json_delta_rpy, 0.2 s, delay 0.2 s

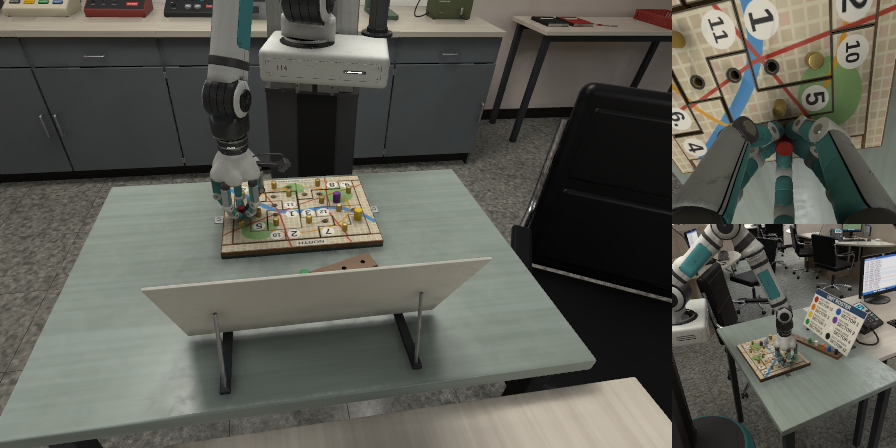R 493 -93 37, 0 0 -100, 63 -78 0, 12, tips 0 -14 147, 14 -4 146, 8 12 146, -8 11 147, -13 -4 146. Base. Camera 1196 141 568, -79 -3 -62, -7 100 4

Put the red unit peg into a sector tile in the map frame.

{"arm": {"position": {"x": 0.1, "y": -0.1, "z": -1.4}, "grip": 0.09, "thumb": {"thumb_x": 0.0, "thumb_y": -12.8, "thumb_z": 6.4}, "index": {"index_x": 17.1, "index_y": -3.7, "index_z": 10.0}, "middle": {"middle_x": 9.3, "middle_y": 14.2, "middle_z": 9.7}, "ring": {"ring_x": -10.1, "ring_y": 14.6, "ring_z": 9.9}, "little": {"little_x": -15.6, "little_y": -4.9, "little_z": 9.5}}}
